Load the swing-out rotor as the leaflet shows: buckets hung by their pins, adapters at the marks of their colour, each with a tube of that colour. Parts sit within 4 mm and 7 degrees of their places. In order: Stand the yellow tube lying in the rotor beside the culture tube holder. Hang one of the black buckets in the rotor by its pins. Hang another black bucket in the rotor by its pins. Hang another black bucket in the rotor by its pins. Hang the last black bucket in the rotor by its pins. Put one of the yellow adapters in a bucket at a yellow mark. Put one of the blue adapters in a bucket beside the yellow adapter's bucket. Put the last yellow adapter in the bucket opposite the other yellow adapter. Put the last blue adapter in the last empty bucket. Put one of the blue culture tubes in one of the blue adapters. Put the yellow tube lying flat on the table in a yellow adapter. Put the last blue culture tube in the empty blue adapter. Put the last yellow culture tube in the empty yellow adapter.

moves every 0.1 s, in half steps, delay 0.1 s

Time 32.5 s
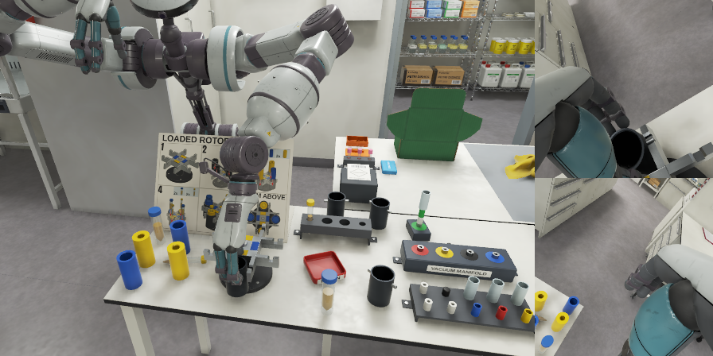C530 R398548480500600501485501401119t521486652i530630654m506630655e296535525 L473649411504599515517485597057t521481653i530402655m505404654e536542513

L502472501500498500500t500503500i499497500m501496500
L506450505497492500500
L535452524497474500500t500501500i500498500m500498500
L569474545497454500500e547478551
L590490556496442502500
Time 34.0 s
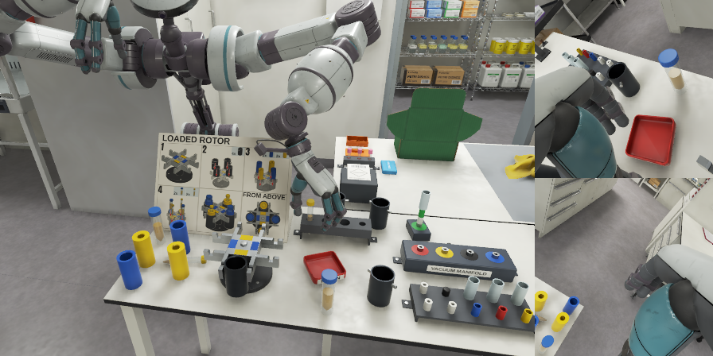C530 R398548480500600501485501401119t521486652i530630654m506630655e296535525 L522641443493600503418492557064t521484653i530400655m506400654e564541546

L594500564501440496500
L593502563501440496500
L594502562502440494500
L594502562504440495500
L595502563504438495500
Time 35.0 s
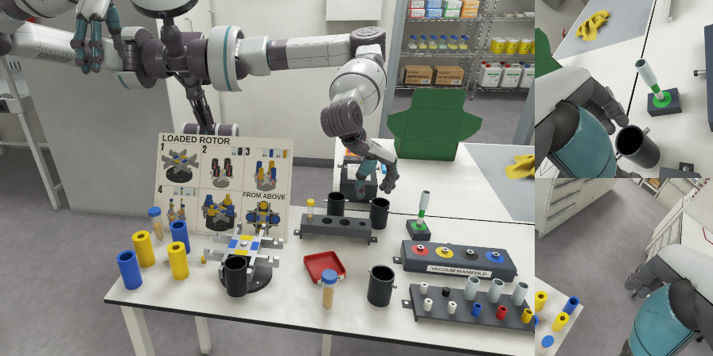C530 R398548480500600501485501401119t521486652i530630654m506630655e296535525 L571642475498600498411498454064t521484653i530400655m506400654e579565570

L528526516502472497500
L514518508
hold
L500500503500498500500
hold
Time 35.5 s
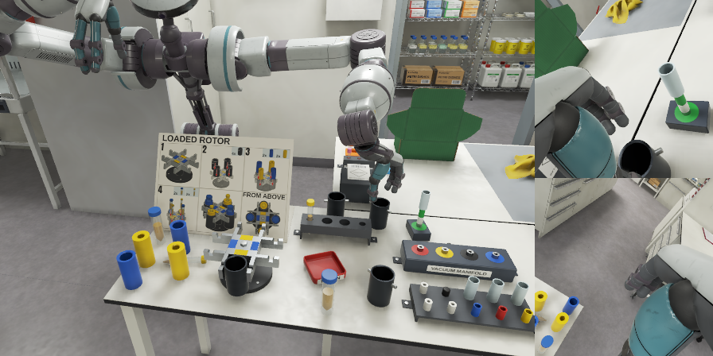C530 R398548480500600501485501401119t521486652i530630654m506630655e296535525 L576646478500600499420500440064t521484653i530400655m506400654e579564569

hold
hold
hold
L498516499502502501500
L497530498
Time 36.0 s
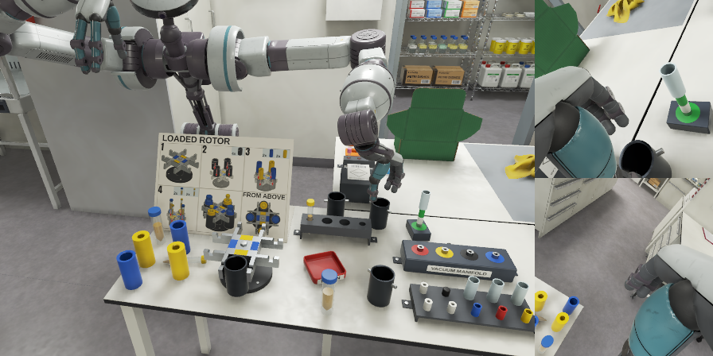C530 R398548480500600501485501401119t521486652i530630654m506630655e296535525 L576646478500600499421500439064t521484653i530400655m506400654e579564569

L500536497503502500500
L500532497
L500526500
L499518502
hold
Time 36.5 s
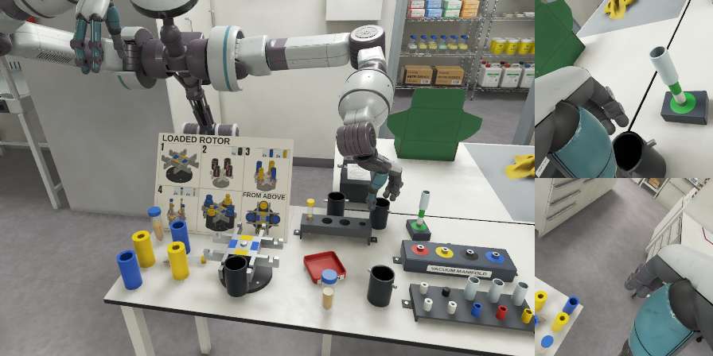C530 R398548480500600501485501401119t521486652i530630654m506630655e296535525 L576654478500600501420501440064t521484653i530400655m506400654e577561565

L500502500
Lt500497500i500502500m500501500
Lt500494500i500505500m500505500
Lt500491500i500509500m500508500
Lt500489500i500510500m500511500
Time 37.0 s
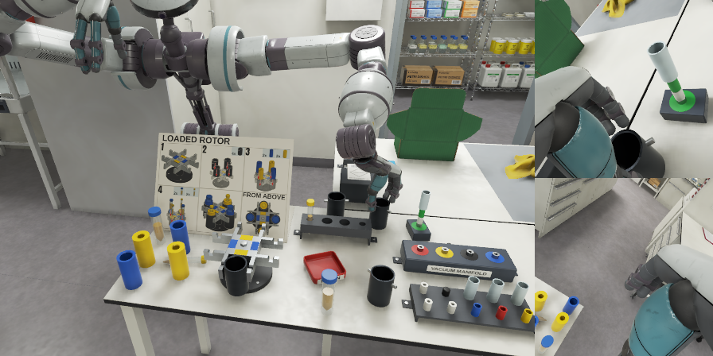C530 R398548480500600501485501401119t521486652i530630654m506630655e296535525 L576655478500600501420500440060t521482653i530402655m506401654e577561565

Lt500501500i500503500m500507500
Lt501497499i500502499m500498500
Lt502487498i499508498m500499499
Lt502477495i499513497m500503498
Lt502479496
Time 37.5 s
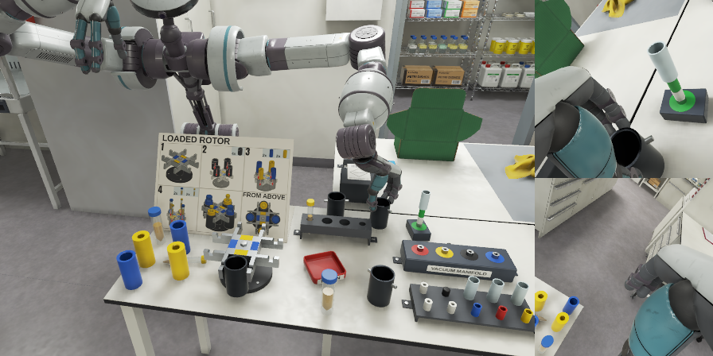C530 R398548480500600501485501401119t521486652i530630654m506630655e296535525 L576655478500600501420500440049t521477653i530408654m506408654e577561565

Lt502478496i500517497m500508499
hold
hold
Lm500506499
hold
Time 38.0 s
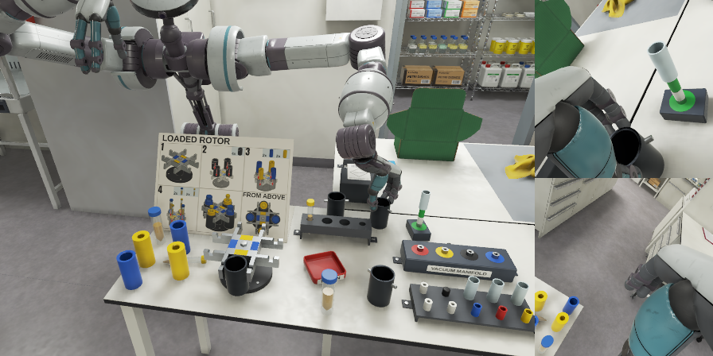C530 R398548480500600501485501401119t521486652i530630654m506630655e296535525 L576655478500600501420500440046t521475653i530409655m506410654e577561565

hold
hold
hold
hold
hold
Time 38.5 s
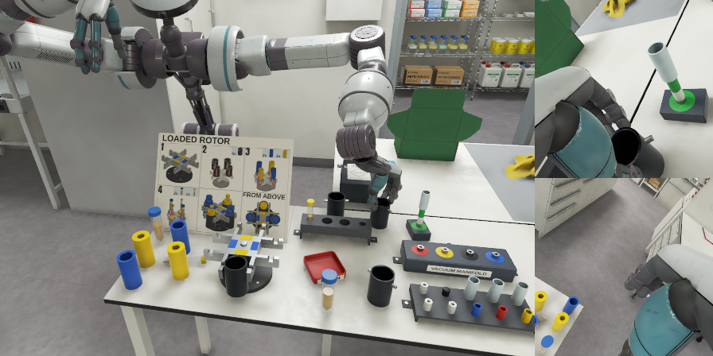C530 R398548480500600501485501401119t521486652i530630654m506630655e296535525 L576655478500600501420500440046t521475653i530409655m505410654e577561565

hold
hold
L500470500
L500436500
L494406495499508502500e513522535
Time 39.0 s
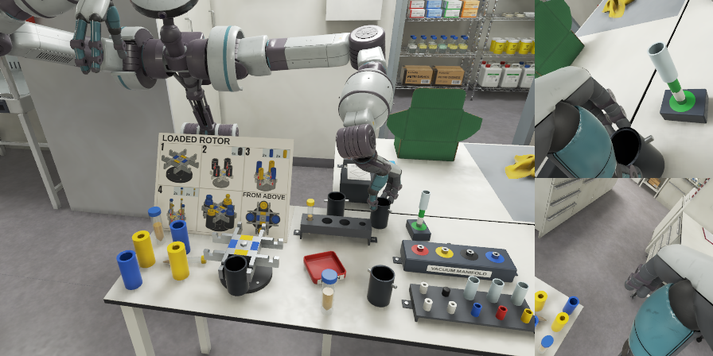C530 R398548480500600501485501401119t521486652i530630654m506630655e296535525 L576654478500600501420501440046t521475653i530409655m505410654e577562565

L484394491498516503500
L467396480499524504500
L451408465499528504500
L430440449499528504500
L415470437496528505500
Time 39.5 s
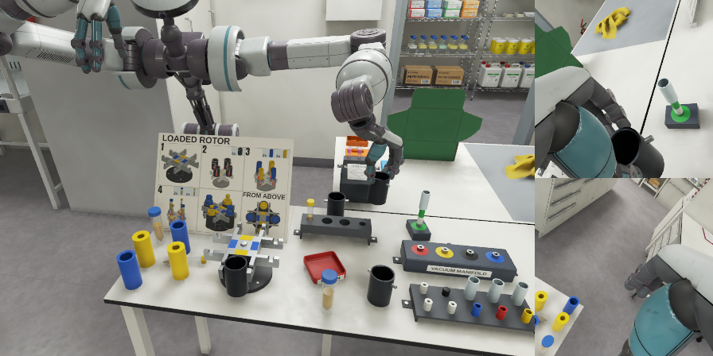C530 R398548480500600501485501401119t521486652i530630654m506630655e297535525 L570629474497600499412497453046t521475653i530409655m505410654e579561569

L405490433496528505500
L405496433498526506500
L405498433498526506500
L405498433498526506500
L405498433498526506500
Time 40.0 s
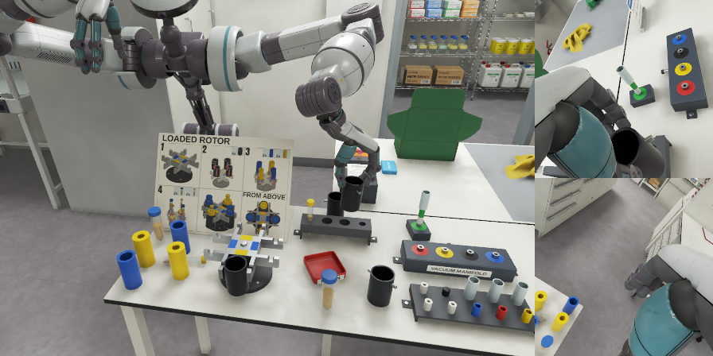C530 R398548480500600501485501401119t521486652i530630654m506630655e297535525 L547625458493600499403493476046t521475653i530409655m505410654e568541553

L404496432498526506500
L405498433498526506500
L407498431498526506500
L407498431498526506500e446486439
L407496434498524506500
